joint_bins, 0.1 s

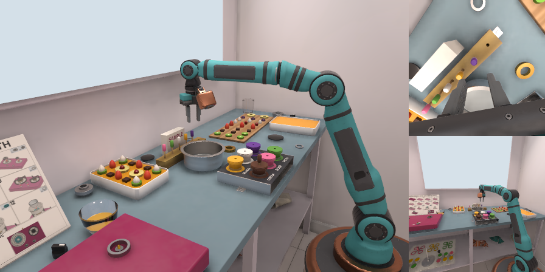R joints -27 19 69 0 91 -135, 762 358 159, 0 0 -100, -31 -95 0, 37. Base. Camera -202 1181 524, 69 -64 -33, -68 -73 -2

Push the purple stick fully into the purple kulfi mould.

128 128 129 128 127 127 86 128 128 128
